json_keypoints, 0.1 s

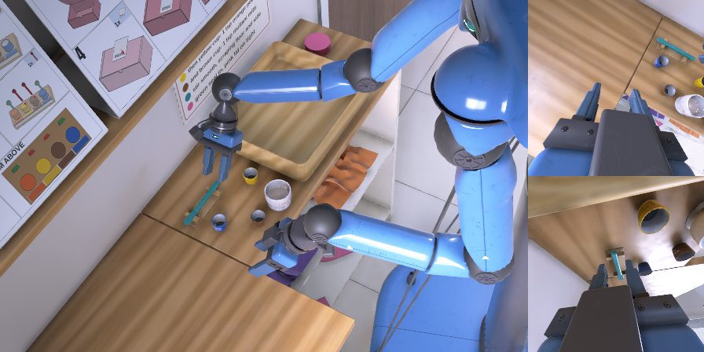R 643 -39 60, 15 44 -88, -94 33 0, 34. L 470 215 118, 65 0 -76, 0 -100 0, 54. Base. Camera 139 1037 1554, 20 -57 -79, -97 -21 -10
{"right": {"points": [624.7, -92.1, 165.9, 668.4, -48.0, 59.8, 617.5, -30.0, 60.0]}, "left": {"points": [392.2, 215.2, 209.8, 469.8, 178.1, 118.4, 469.9, 251.9, 118.3]}, "base": [0.0, 0.0, 0.000]}

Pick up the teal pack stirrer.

{"right": {"points": [626.6, -84.5, 145.6, 670.7, -40.5, 39.5, 619.9, -22.5, 39.6]}, "left": {"points": [392.3, 215.3, 209.7, 469.8, 178.1, 118.3, 469.9, 251.9, 118.2]}, "base": [0.2, 0.2, 0.000]}
